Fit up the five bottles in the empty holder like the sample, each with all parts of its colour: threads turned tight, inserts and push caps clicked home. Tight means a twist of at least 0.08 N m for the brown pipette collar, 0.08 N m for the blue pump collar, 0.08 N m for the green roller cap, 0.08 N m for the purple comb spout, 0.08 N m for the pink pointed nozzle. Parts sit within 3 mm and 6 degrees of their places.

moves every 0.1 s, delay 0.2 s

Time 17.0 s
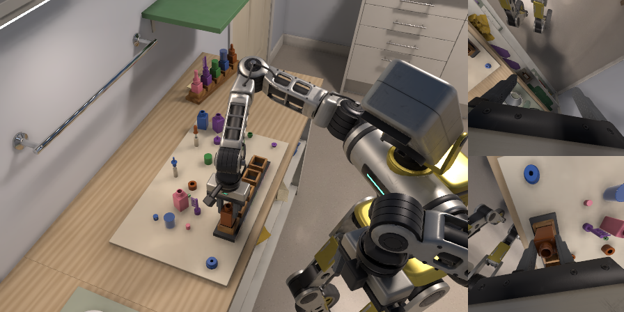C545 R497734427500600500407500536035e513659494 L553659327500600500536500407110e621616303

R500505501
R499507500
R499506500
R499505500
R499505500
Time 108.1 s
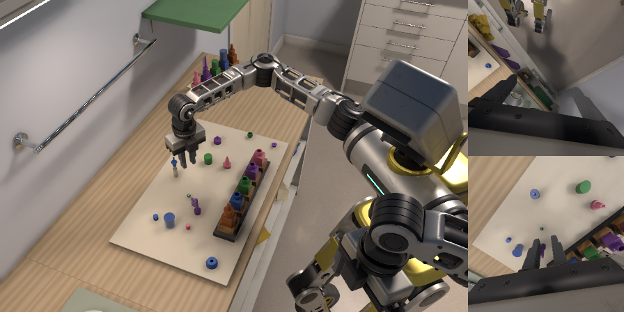C545 R464721466501600500580500560021e522663508 L553659327500600500536500407110e621616303

R478512525
R486512515
R493507506
hold
R500500500
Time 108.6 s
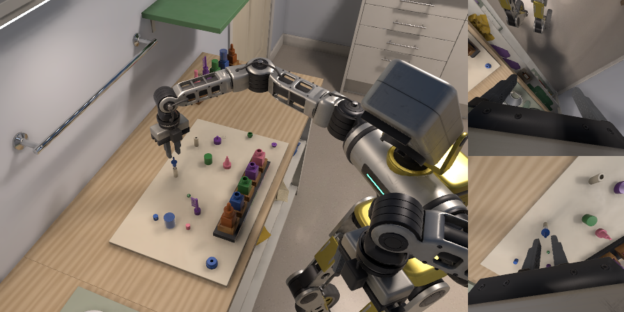C545 R452727481500600499579500561021e519666505 L553659327500600500536500407110e621616303

R500500500501500500500
hold
R500500500
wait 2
R500508500
R500516500
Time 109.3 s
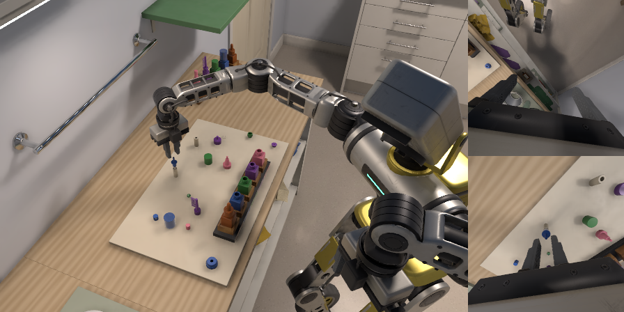C545 R451727481500600500579500561021e519666504 L553659327500600500536500407110e621616303

R500518500
R500515500
R500509500
hold
hold
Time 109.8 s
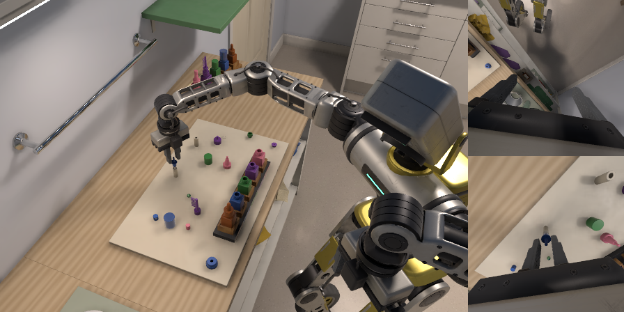C545 R451734481500600500579500561021e519668504 L553659327500600500536500407110e621616303

R500500500500500500478
hold
hold
hold
hold
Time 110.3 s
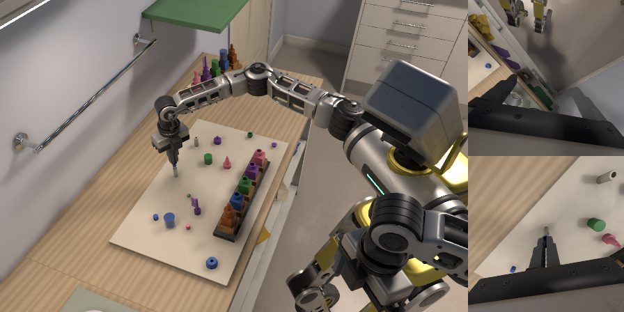C545 R451735481500600500579500561005e519669504 L553659327500600500536500407110e621616303

hold
R500491500
R500481500
R500475500e503490502
R503473498e502488502
R514474490
R526477480
